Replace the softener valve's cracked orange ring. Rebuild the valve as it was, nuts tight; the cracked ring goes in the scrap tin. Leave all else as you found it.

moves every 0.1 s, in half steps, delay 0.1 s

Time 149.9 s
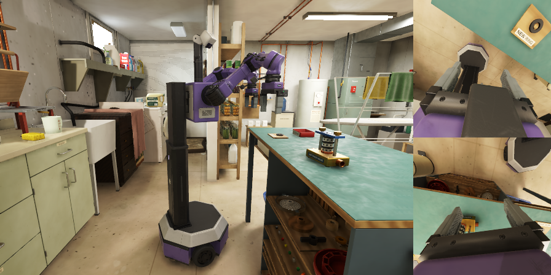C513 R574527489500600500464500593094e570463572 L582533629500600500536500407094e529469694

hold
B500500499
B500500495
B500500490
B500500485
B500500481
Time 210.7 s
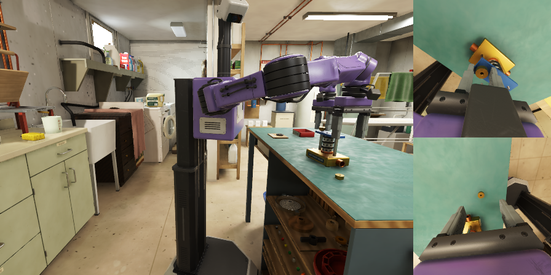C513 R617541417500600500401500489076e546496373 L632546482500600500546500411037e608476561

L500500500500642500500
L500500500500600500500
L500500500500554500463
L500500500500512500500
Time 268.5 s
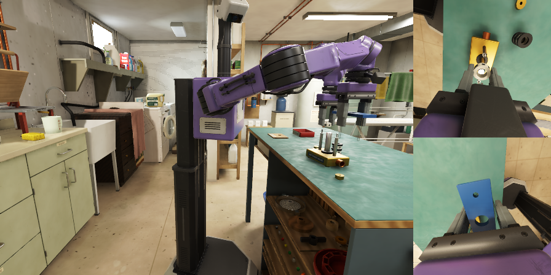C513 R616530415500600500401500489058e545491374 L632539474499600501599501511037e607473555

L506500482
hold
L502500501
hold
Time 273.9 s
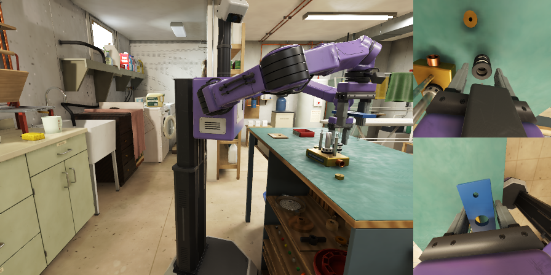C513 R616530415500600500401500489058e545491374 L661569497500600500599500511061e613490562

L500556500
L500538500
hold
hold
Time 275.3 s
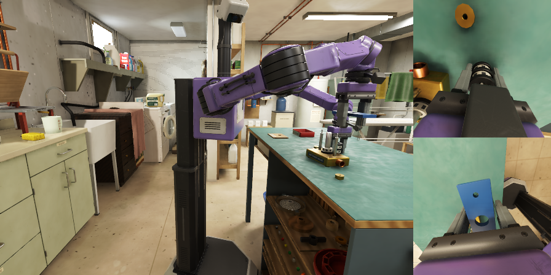C513 R616530415500600500401500489058e545491374 L661578497500600500599500511046e614495561

L498424499
L498410499
L498402499
L498400499
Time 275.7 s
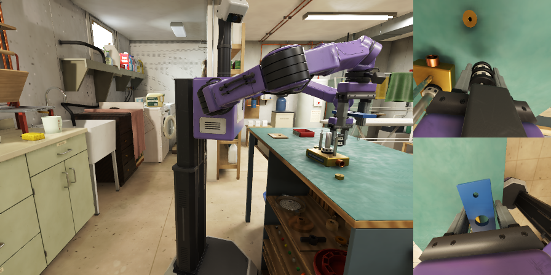C513 R616530415500600500401500489058e545491374 L661565497500600500599500511046e613490562

L491404491
L476412478
L460428464
L443448449
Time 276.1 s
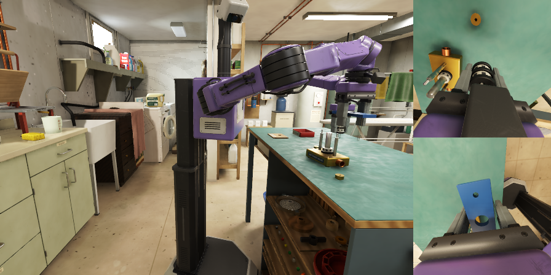C513 R616530415500600500401500489058e545491374 L659550495500600500599500511046e610483562

L436466439
L429478434
L430480433
L429482431
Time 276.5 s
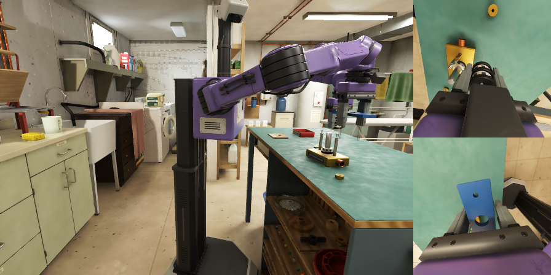C513 R616530415500600500401500489058e545491374 L649544485500600500599500511046e609478559

L431482435
L434484438
L444486448
L458490462e491486474
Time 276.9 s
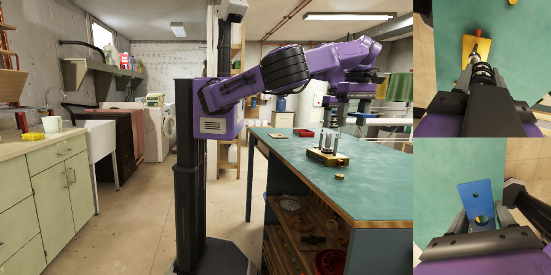C513 R616530415500600500401500489058e545491374 L638541474500600500599500511046e608476553

L475494477
L487496491
L495498496
hold
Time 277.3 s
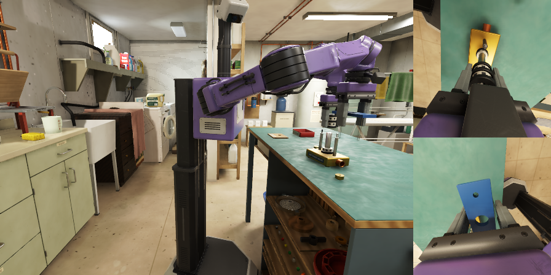C513 R616530415500600500401500489058e545491374 L633540470500600500599500511046e607474549

hold
L497514500
L497530500
L497540500
L500540500
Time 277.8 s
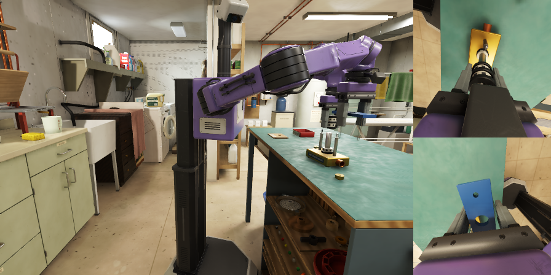C513 R616530415500600500401500489058e545491374 L633542470500600500599500511046e607475549

L500540500
L499544502
L499550502
L500552500
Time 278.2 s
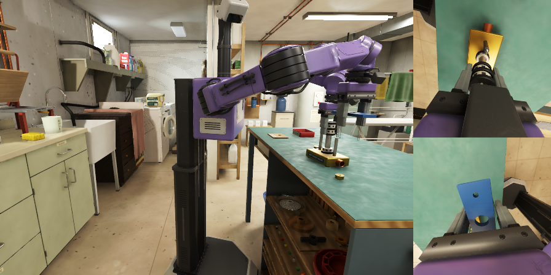C513 R616530415500600500401500489058e545491374 L633549470500600500599500511046e609478549

L500556500
L500554500
L499548502
L499536502
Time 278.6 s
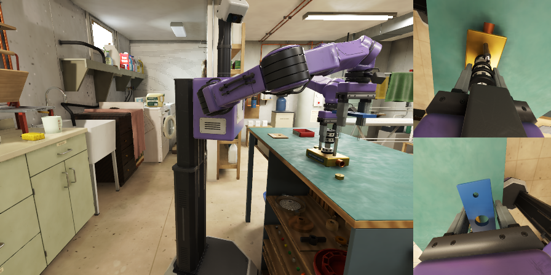C513 R616530415500600500401500489058e545491374 L633558470500600500599500511046e611482548

L499522502
hold
L500502500
hold
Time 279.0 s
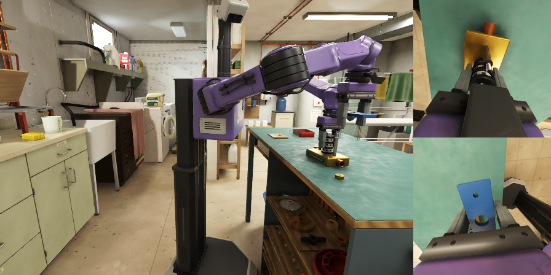C513 R616530415500600500401500489058e545491374 L633563470500600500599500511046e612484548

hold
L500502500500500500517
hold
L500500500
hold
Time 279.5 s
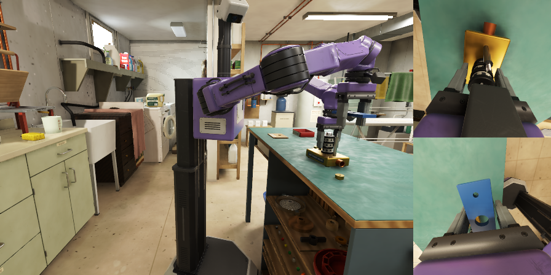C513 R616530415500600500401500489058e545491374 L633563470500600500599500511063e612484548

L500490500
L500476500
R501498506 L500448500
R503498512 L500414500
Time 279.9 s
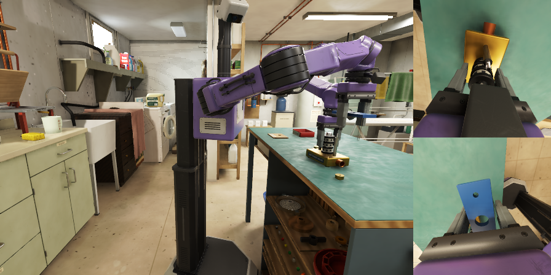C513 R616530415500600500401500489058e545491374 L633561470500600500599500511063e612484548

R507498527 L500394510500492500497
R513500547 L506392526500476500500
R521500567 L515414555500448500497
R526500583e550492541 L527450586500416500500
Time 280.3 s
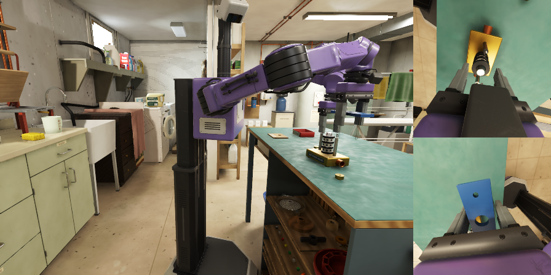C513 R618530420500600500401500489058e547490376 L634545472500600500598500518057e609477551

R528500591e555496547 L535484612500392500496
R528502594 L542506624502382501500
R528502594 L541520625502380501497
R528500591 L538532621502382501500
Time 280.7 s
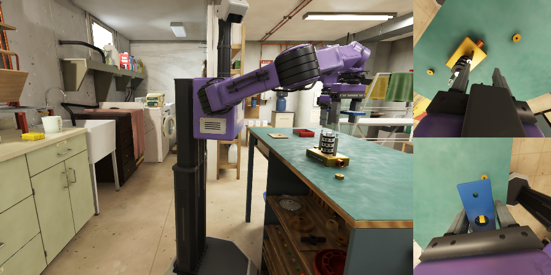C513 R622530435500600500401500489058e555489383 L639541490500600500571500570050e606474564

R528500591 L535548616500386500496
R528500591e548494567 L534564611500392500500
R528500594e546498570 L530578598500404500500
R528500594e543500573 L526592580502420501500
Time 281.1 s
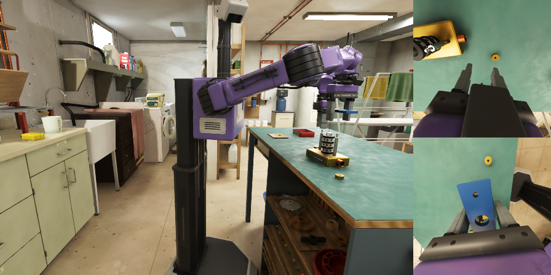C513 R627530450500600500401500489058e563486394 L645549509500600499514500599046e603479579

R527500589 L518592557502442501500
R525500582 L510578534500464500500
R521500567 L506552516501482498500
R515500550 L501528506
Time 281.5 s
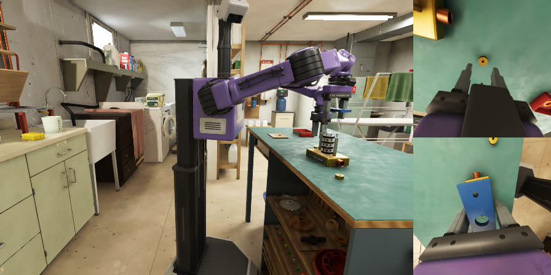C513 R632531465500600500401500489058e570486406 L648564518500600500481500598046e603486585

R509500531
L498502499
hold
hold
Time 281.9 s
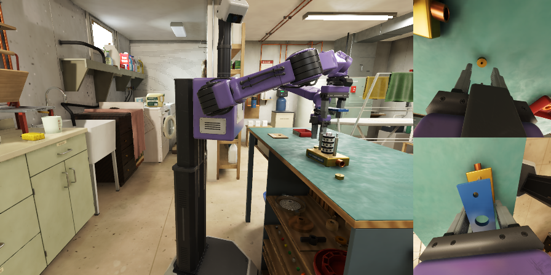C513 R633531470500600500401500489058e573486413 L648566519500600500480500598046e603487586

R500510500
R500522500
R500536500e506526492
R500542497
R500544497
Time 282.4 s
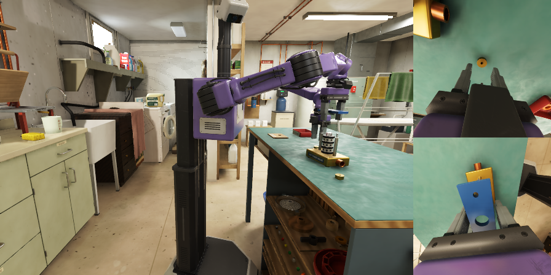C513 R633534470500600500401500489058e573487412 L648566519500600500480500598046e603487586

R500544500
R500554500
R499566502
R498570499e505540489
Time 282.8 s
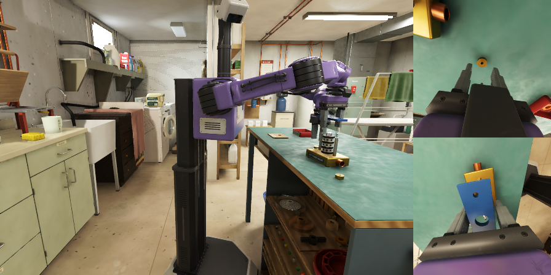C513 R633542470500600500401500489058e574492411 L648566519500600500480500598046e603487586

R498564499
R498550499
R498538499
R500532500
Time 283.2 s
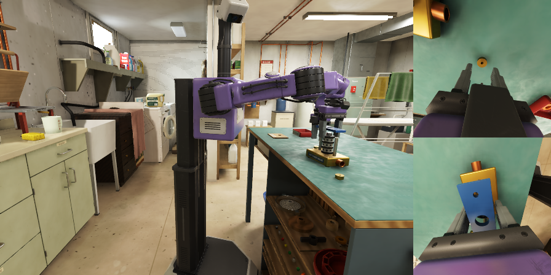C513 R633553470500600500401500489058e575498410 L648566519500600500480500598046e603487586

R500526500
R500520500
hold
hold
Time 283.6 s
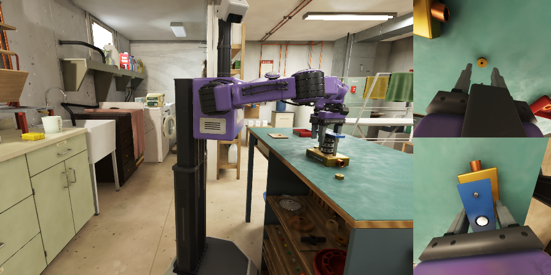C513 R633558470500600500401500489058e575500409 L648566519500600500480500598046e603487586

hold
R500502500500500500518 L500512500
R500498500 L498528499
R500486500 L498550499
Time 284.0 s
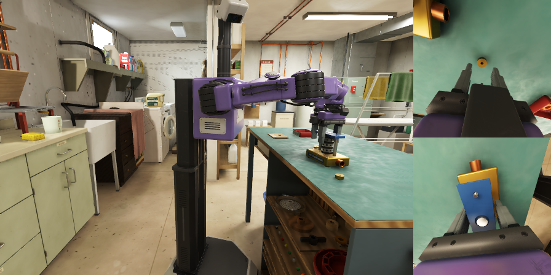C513 R633558470500600500401500489066e575500409 L648566519500600500480500598046e604487586

R500466500 L498562499
R500436500e494472501 L500556500
R500414500e494462505 L500542500
R498412499 L500522500
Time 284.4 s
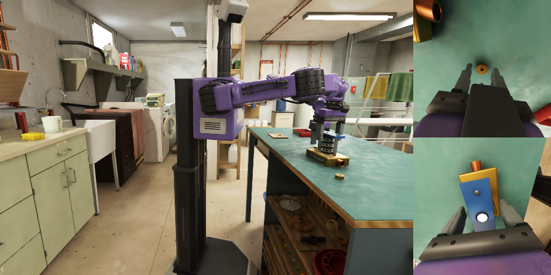C513 R633553470500600500401500489076e575498409 L648575519500600500480500598046e605490584

R498430499 L500510500
R497460500
R500482500
hold
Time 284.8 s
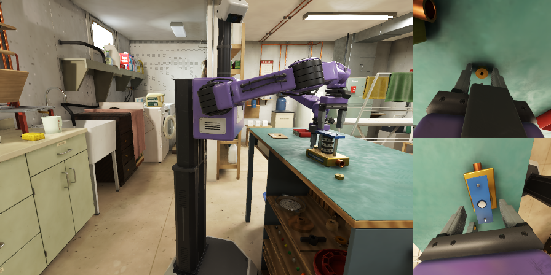C513 R633542470500600500401500489076e574491410 L648578519500600500480500598046e606492584

hold
hold
hold
R495500486500492500497 L498498499500500500460
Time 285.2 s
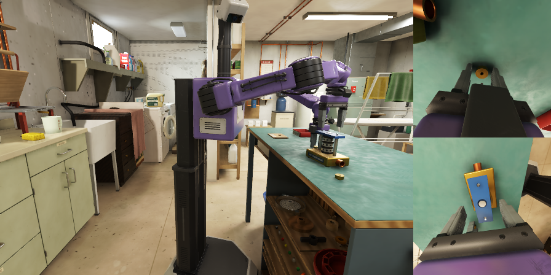C513 R633540470500600500401500489076e574491411 L648578519500600500480500598046e606492584

R489500467500484500500 L500496500500500500460
R479500433502472501494e478514438 L500480500500500500469
R470500405502460501487e464524413 L498458499
R462506384500452500500e454530400 L498420499
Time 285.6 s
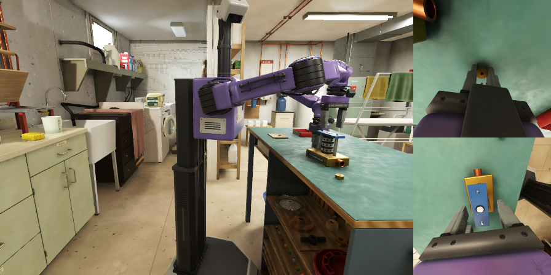C513 R631540463500600500402500479060e572492406 L648577519500600500480500598025e606491584

R458512376500448500493e445536399 L497390493500496500500
R458526376499448502500e440540405 L490372480500478500500
R460538380499448502494e439546414 L481370462500452500500
R463556387499450502500e439554424 L470382436499420502500
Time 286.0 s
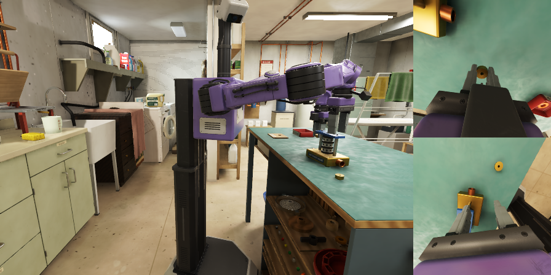C513 R625543443500600501412501452047e564497390 L648559517501600500474500596025e603485586

R465570394500454500497e437564430 L461396413500396503500
R471588410500462500500e445566443 L455416398500376503500
R475596428500470500500e452564461 L452430389502366501500e509474450
R484588454499480502500e468554477 L447452388500360500500e511472419
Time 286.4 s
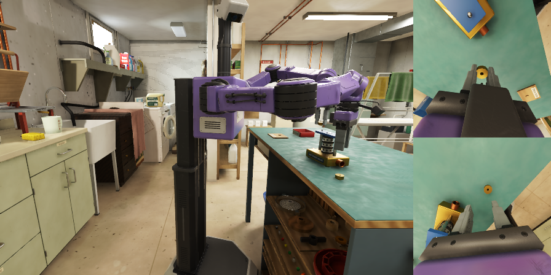C513 R620555426500600501428501431044e554507377 L641542503500600500424500565025e603477579

R492566477 L451466391500362500500e508472417
R497540493 L459480406499382502500
L467490427497408500500
L480498456497444500500
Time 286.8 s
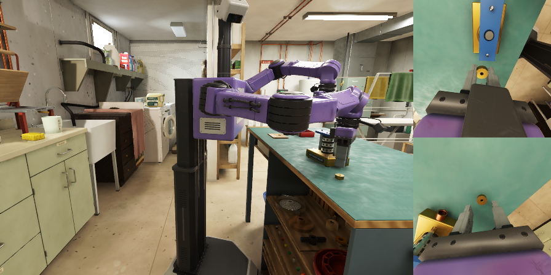C513 R618566422499600500432500426044e549515374 L634537486500600501400500496025e605473565

hold
hold
L499500502500498500500
hold
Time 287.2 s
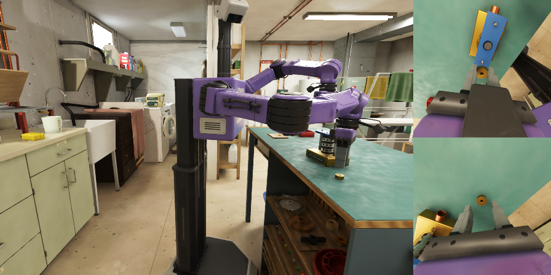C513 R618566422499600500432500426044e549515374 L632537482500600500402500479025e605472561

hold
L500514497500486500500
L500528497500474500500
L500540497500474500500
L498540499500484500500
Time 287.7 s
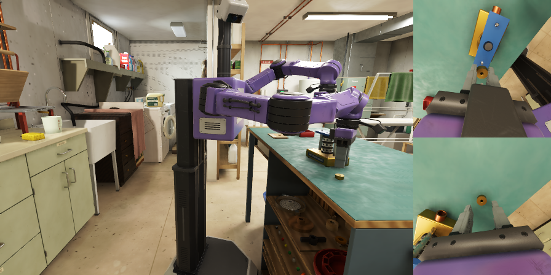C513 R618566422499600500432500426044e549515374 L632538482500600500404500473025e606473561

L500534500
L500526500
L499516502
hold
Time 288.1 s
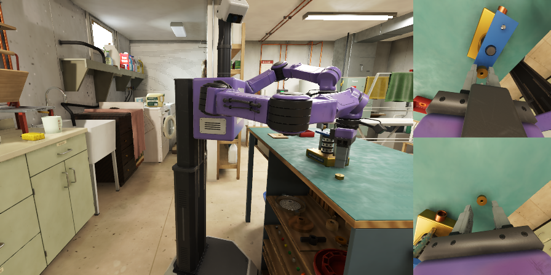C513 R618566422499600500432500426044e549515374 L632545481500600500406500466025e607475561

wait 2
L499502502500506500500
L499502502500520500500
L499502502500562500500
L499502502500606500500
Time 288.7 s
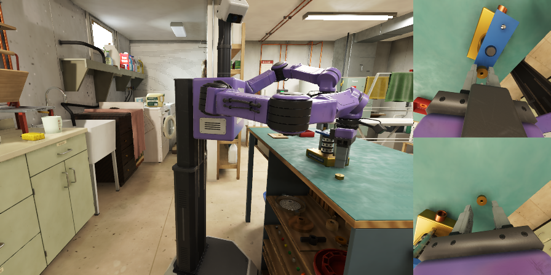C513 R618566422499600500432500426044e549515374 L632545481500600500405500469025e607476561

L499502502500638500500
L499502502500652500500
L499502502500656500500
L499502502500658500500
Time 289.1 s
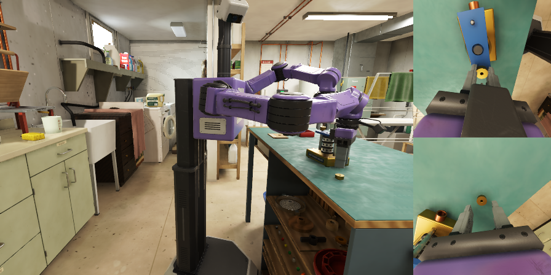C513 R618566422499600500432500426044e549515374 L632545481500600500406500535025e607476561

L499502502500658500500
L499502502500658500500
L499502502500658500500
L499502502500658500500
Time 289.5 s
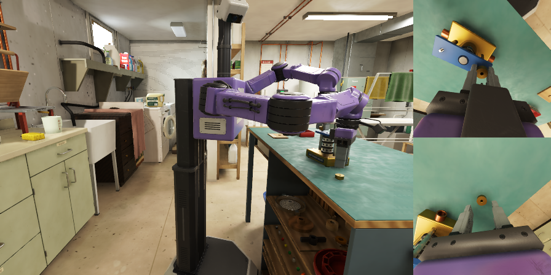C513 R618566422499600500432500426044e549515374 L632545482500600500468500595025e607476561

L499502502500658500500
L499502502500658500500
L499502502500658500500
L499502502500658500500
